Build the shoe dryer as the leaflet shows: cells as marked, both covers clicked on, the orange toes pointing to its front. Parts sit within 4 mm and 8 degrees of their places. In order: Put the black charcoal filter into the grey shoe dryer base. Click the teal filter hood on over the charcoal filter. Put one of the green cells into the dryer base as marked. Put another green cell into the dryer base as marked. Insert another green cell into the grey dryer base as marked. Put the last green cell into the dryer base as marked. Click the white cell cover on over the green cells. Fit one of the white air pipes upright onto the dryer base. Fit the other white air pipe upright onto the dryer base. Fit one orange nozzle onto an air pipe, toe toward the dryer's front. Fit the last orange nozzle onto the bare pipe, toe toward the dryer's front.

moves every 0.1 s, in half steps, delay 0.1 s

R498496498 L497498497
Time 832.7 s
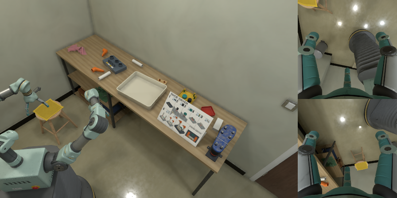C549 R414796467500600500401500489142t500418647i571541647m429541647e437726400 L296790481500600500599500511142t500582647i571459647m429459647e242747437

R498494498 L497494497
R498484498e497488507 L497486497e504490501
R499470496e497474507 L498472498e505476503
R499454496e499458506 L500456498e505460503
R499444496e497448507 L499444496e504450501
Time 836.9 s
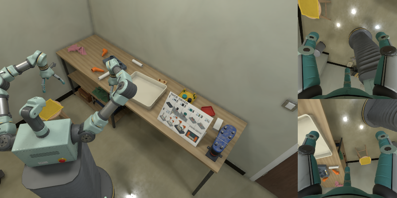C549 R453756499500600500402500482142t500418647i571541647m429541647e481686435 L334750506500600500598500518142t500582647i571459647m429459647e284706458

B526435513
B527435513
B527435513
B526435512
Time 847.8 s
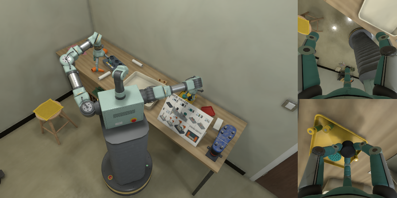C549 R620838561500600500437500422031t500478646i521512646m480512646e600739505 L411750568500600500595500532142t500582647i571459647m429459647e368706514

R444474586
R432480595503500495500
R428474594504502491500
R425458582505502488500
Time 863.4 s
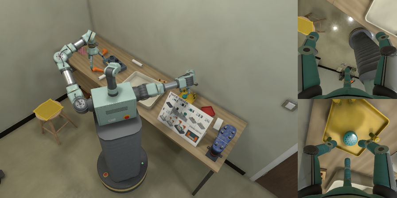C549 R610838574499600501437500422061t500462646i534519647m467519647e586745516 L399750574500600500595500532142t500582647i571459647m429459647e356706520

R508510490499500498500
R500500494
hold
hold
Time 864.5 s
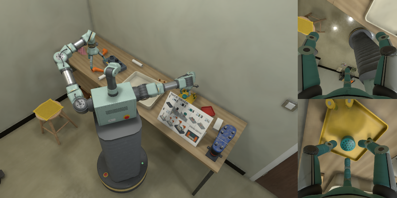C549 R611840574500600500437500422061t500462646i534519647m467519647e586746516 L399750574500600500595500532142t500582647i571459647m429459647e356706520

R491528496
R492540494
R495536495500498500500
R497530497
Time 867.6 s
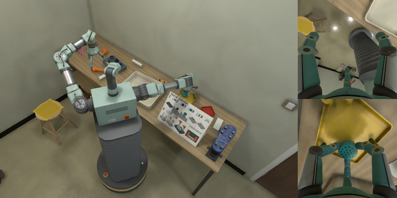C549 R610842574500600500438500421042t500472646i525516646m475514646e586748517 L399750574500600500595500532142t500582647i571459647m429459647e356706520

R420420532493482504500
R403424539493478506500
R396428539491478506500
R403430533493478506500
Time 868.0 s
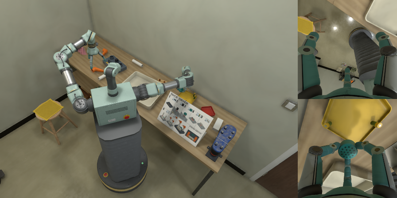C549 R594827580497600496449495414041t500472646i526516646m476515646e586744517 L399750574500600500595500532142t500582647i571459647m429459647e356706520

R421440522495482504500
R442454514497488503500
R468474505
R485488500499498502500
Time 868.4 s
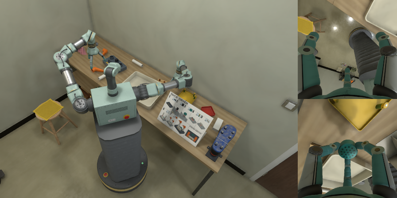C549 R583819584496600493456492411041t500472646i526516646m476515646e585746519 L399750574500600500595500532142t500582647i571459647m429459647e356706520

hold
hold
hold
B503500504
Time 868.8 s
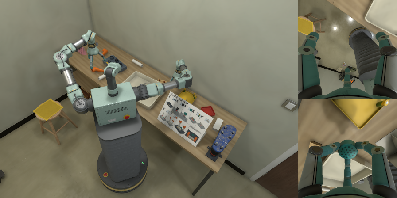C549 R582819584495600492456491410041t500472646i526516646m476515646e585746519 L399750574500600500595500532142t500582647i571459647m429459647e356706520

B510501514
B521501529
B532502543
B541503554
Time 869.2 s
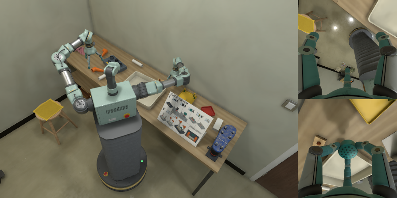C549 R573819596495600493462491408041t500472646i526516646m476515646e581747528 L391749575500600500593500537142t500582647i571459647m429459647e352706520

B546504561
B548505564
B547505564
B544504559
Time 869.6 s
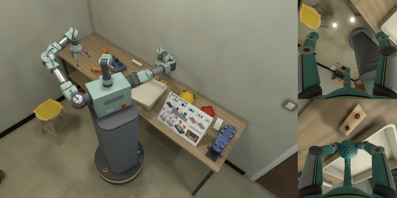C549 R531819639497600491481490402041t500472646i526515646m476515646e552746576 L356750582500600499583500555142t500582647i571459647m429459647e330706517

R504492488 B537503551
B528503539
B518502525
B509500512
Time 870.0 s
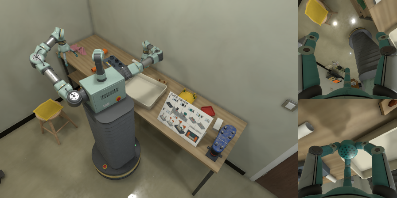C549 R503819658499600490493490401041t500472646i526515646m476515646e532746598 L337750581500600500576500565142t500582647i571459647m429459647e318706513

B509493512
B519485525
B530478538
B534476542
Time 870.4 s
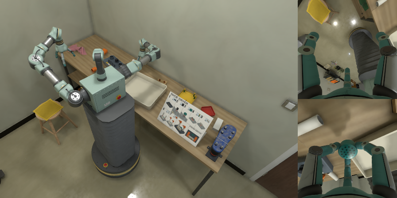C549 R493818669498600492500492400041t500472646i526515646m476515646e522747614 L332748580499600501571500570142t500582647i571459647m429459647e316706515

B529479537
B518487523
hold
hold
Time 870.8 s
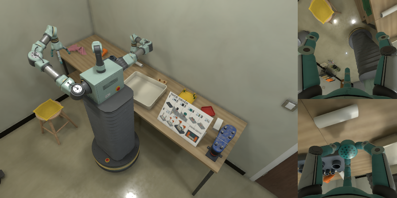C549 R475820688500599489507489401041t500472646i526515646m476515646e513745631 L322751589501600499566501575142t500582647i571459647m429459647e313706516

hold
hold
hold
hold
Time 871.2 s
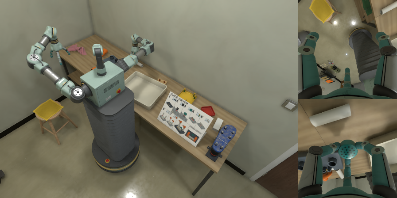C549 R478818683500600492507492401041t500472646i526515646m476515646e513745630 L324749582500600501566500575142t500582647i571459647m429459647e313706516

hold
hold
hold
hold
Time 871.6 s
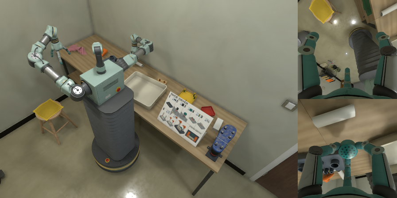C549 R477819686500600491507491401041t500472646i526515646m476515646e513746630 L323750585500600500566500575142t500582647i571459647m429459647e313706516

hold
hold
R472502505 L499500502
R444504510502498501500
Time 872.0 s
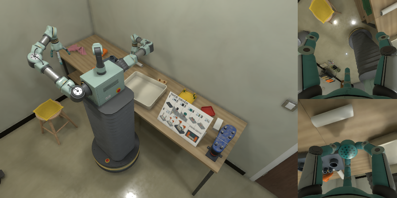C549 R477819685500600491507491401041t500472646i526515646m476515646e513746630 L324750585500600500566500575142t500582647i571459647m429459647e314706517

R412506514504494499500
R392506517506492500500
R379508520508492500500
R376510523508492500500
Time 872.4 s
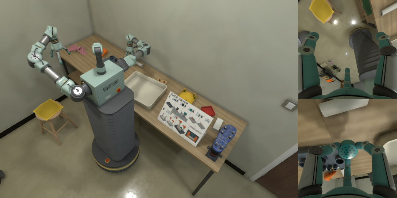C549 R459821689500600493511493401041t500472646i526515646m476515646e502759636 L324750585500600500566500575142t500582647i571459647m429459647e314706516

R375512525508490500500
R376512523508490500500
R380510522508490500500
R389510520508492500500
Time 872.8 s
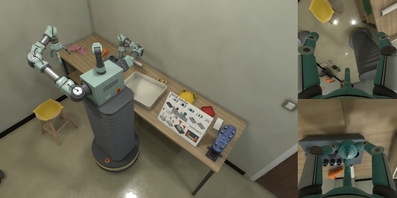C549 R440823693500600497516497401041t500472646i526515646m476515646e490765641 L323750585500600500566500575142t500582647i571459647m429459647e314706516

R411510516e414508521
R435508512504496501500e432504515
R464504505
hold
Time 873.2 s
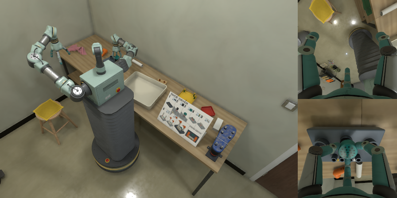C549 R425826697500600500519500402041t500472646i526515646m476515646e474768645 L323750585500600500566500575142t500582647i571459647m429459647e314706516

hold
hold
hold
R501506496504500501500 L499498496
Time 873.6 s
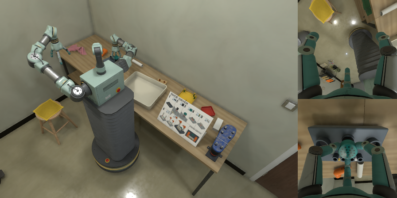C549 R424826697500600500520500402041t500472646i526515646m476515646e473768645 L324749585500600500566500575142t500582647i571459647m429459647e314706516

R502514494506500502500
R502520494
R502522494
R501526496
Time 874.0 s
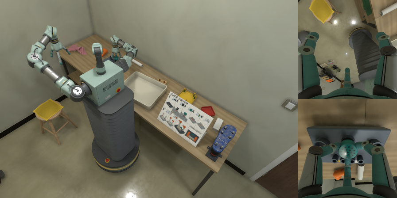C549 R424829697499600503520503402041t500472646i526515646m476515646e475770645 L323750585500600500566500575142t500582647i571459647m429459647e314706516

R499528496
R499530496
R501530496
R501530496i466476476m533480478
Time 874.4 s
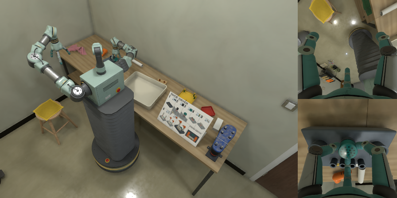C549 R424834697499600503519503402041t500472646i526515646m476515645e474773644 L323749585500600500566500575142t500582647i571459647m429459647e314706516

R501536496
R501536496t500529485i464479477
R501536498
R501534498
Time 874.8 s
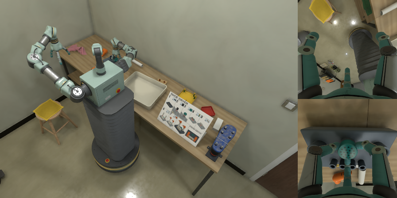C549 R424835696499600504519504402041t500471646i526515645m477514644e473773644 L323749584500600500566500575142t500582647i571459647m429459647e314706517

hold
hold
R501522496
R501510496
R501500496
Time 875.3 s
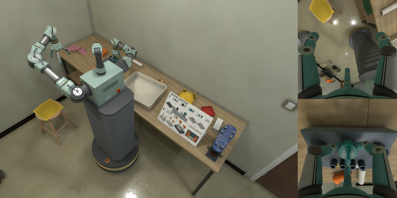C549 R424835697499600504519504402041t500472645i526515645m477514644e473773644 L323749584500600500566500575142t500582647i571459647m429459647e314706517

R501492496
R501490496
hold
hold
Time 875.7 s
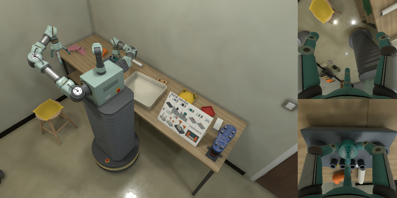C549 R424834697500600502520502402041t500472645i526516645m476515645e474772644 L323750585500600500566500575142t500582647i571459647m429459647e314706517

hold
hold
Rt500522491i472483486m526484486
Rt500508498i490494497m510494497
Rt500499500i501500500m499500500
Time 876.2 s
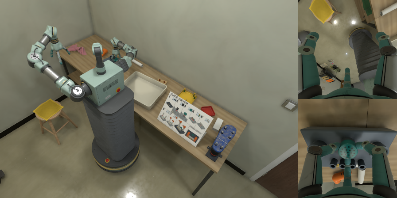C549 R424834697499600502520503402042t500472646i526516645m476515645e474772644 L323749585500600500566500575142t500582647i571459647m429459647e314706516

Rt500498500i501501500m499501500
Rt500498499i502502499m498501499
Rt500497499i503502499m497502499
Rt500495500i505502500m494503500
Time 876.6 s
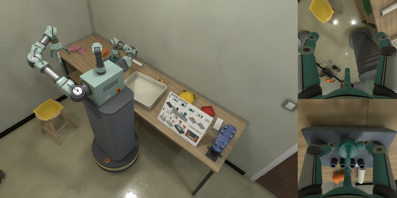C549 R424834697499600503520503402049t500468646i529518645m473516645e474772644 L323749585500600500566500575142t500582647i571459647m429459647e314706516

Rt500495501i504501501m495503501
Ri502501501m496502501
hold
Rt500499500
hold
Rt500499500
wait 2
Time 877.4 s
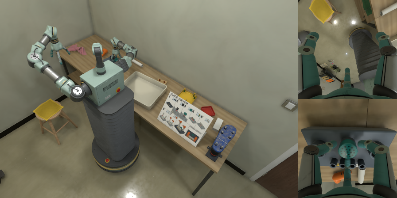C549 R424834697499600503520503402059t500462646i533519646m468519646e474772644 L323749585500600500566500575142t500582647i571459647m429459647e314706516

R501486496
R501474496
R505456495
R516444488501500498500
R546448469
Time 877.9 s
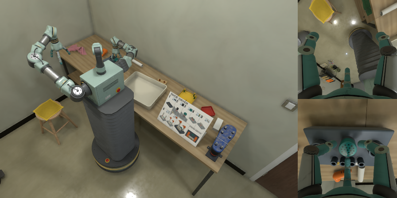C549 R425829696499600503519503402059t500462646i533519646m468519646e476769644 L323750585500600500566500575142t500582647i571459647m429459647e314706516

R578458446501502498500
R598470433501502498500
R601476430499502496500
R580478438
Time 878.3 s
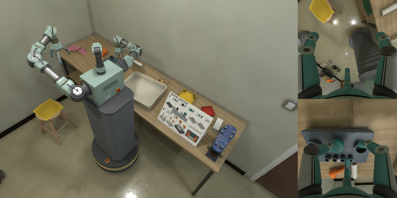C549 R438823688501600504519503402059t500462646i533519646m468519646e494763640 L324749585500600500566500575142t500582647i571459647m429459647e314706516

R555480450
R527486470
R510492484
hold
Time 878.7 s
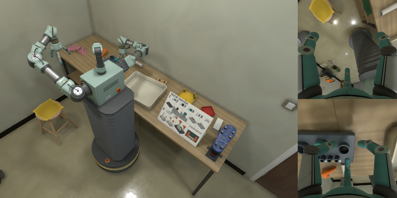C549 R447820681502600503518503402059t500462646i533519646m468519646e502758637 L324749585500600500566500575142t500582647i571459647m429459647e314706516

hold
hold
hold
hold
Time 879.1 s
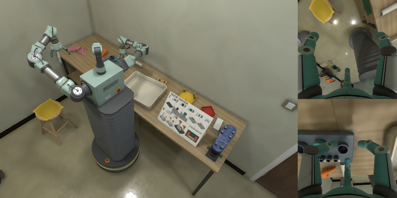C549 R447820680502600503518502402059t500462646i533519646m468519646e503758636 L324750585500600500566500575142t500582647i571459647m429459647e314706516

B499501497
B495506487
B490513473
B485520459
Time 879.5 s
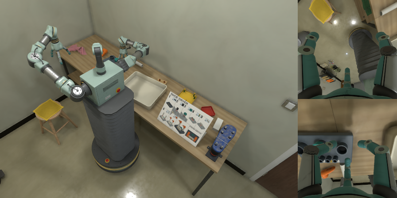C549 R451821679502600502516502401059t500462646i533519646m468519646e507758630 L325750587500600499568500573142t500582647i571459647m429459647e314706517

B480525448
B477530438
B475534430
B474536425
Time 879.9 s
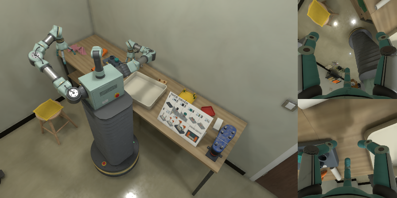C549 R473820661503600502502502400059t500462646i533519646m468519646e521757609 L336749587500600500577500564142t500582647i571459647m429459647e314706520

B473536424
B473536426
B475534430
B478530437
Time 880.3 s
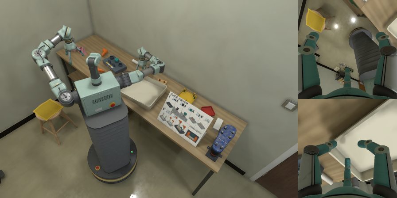C549 R505820625503600502478502403059t500462646i533519646m468519646e540758558 L354750586500600500591500543142t500582647i571459647m429459647e318706528

B481525447
B484520458
B489513471
B495506486
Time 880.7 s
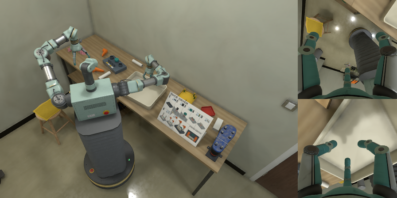C549 R520820599503600501464502407059t500462646i533519646m468519646e544758532 L365749584500600500596500529142t500582647i571459647m429459647e321706532

B500498490
B502489479
B503479460
B503473447
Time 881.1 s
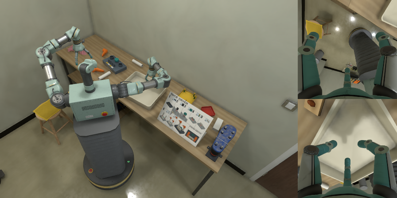C549 R525820595504600501460502408059t500462646i533519646m468519646e547758528 L369750586500600500597500525142t500582647i571459647m429459647e325706535

B504471442
B503473446
B503479458
B501488477
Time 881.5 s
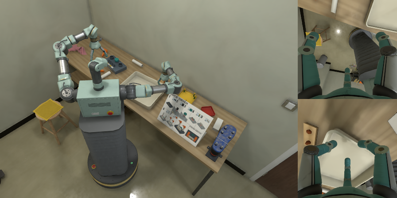C549 R562821578503600500444502417059t500462646i533519646m468519646e570757506 L407749596499600500600501507142t500582647i571459647m429459647e352706555

R485488497501500497500
hold
hold
hold
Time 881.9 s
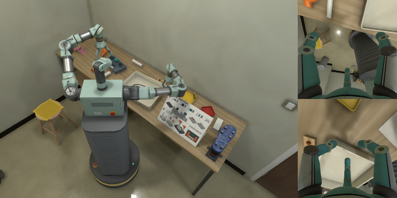C549 R563819575504600501443503418059t500462646i533519646m468519646e571758505 L408749597500600500600500505142t500582647i571459647m429459647e353706556

hold
hold
hold
hold
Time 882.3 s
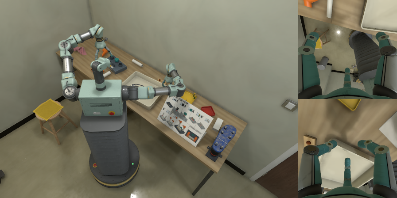C549 R565821575503600500442502418059t500462646i533519646m468519646e572758505 L411750597499600500600501505142t500582647i571459647m429459647e354706556

hold
hold
hold
hold
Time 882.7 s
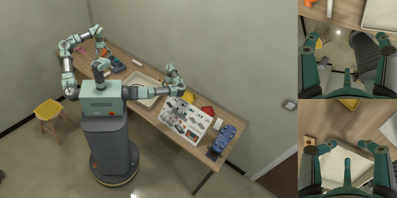C549 R564820575504600500442503418059t500462646i533519646m468519646e572758505 L409749597500600500600500505142t500582647i571459647m429459647e354706556

R524498486500490500500t500505500i496498500m503498500
R548498476498480501500t500512500i490494500m509494500
R578504463499470503500t500512500
R594514455499464503500t500505500i492495500m508495500
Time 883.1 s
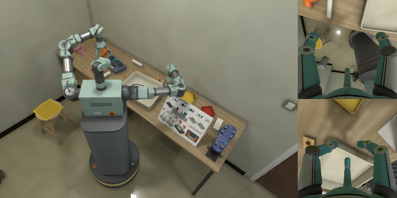C549 R568820574504600500446502416051t500467647i529517646m471517646e572756503 L410750597500600500600500505142t500582647i571459647m429459647e354706556

R607522452499460503500t500504500m503498500
R609528453499460503500t500501500i500499500
R609532456499460503500t500507498i493496497m507496497
R607536457501462502500t500501500i499500500m502499500
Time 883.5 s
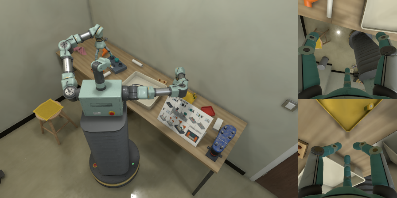C549 R588825565501600500470500405035t500475646i522512646m478513646e574752497 L410749597500600500600500505142t500582647i571459647m429459647e354706556

R603536457501472502500t500505498i493496497m506496498 L496498498
R595534460500482500500t500498501i502501502m498501502
R575530466
R553524475
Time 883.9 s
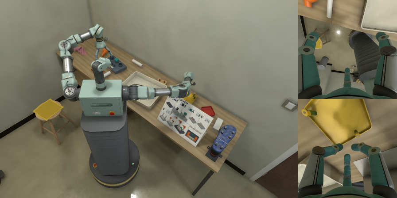C549 R604831559499600500484500401025t500479645i517510645m482510645e573754498 L410749597500600500600500505142t500582647i571459647m429459647e354706556

R528512485
R509504492
hold
R498496497
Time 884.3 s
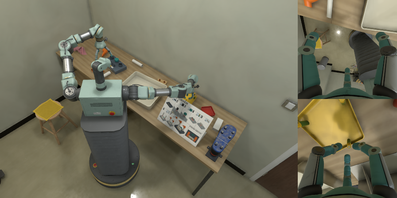C549 R611834557499600500486500401031t500476646i520512647m479512647e573757500 L410749597500600500600500505142t500582647i571459647m429459647e354706556

hold
hold
R491498489502500499500
R487502482
R487514482
